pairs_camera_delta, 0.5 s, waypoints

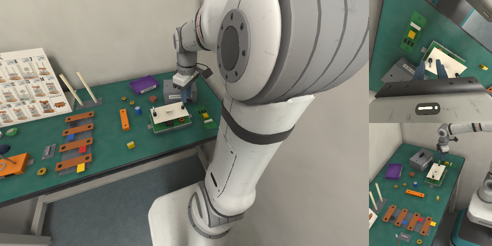R 8 -109 622, 1 64 77, -55 64 -53, 28. Camera 555, 0 -64 -77

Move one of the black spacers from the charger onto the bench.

position x=-118 y=+1 z=-39 rotation rx=-0.3 ry=-28.9 rz=-34.4
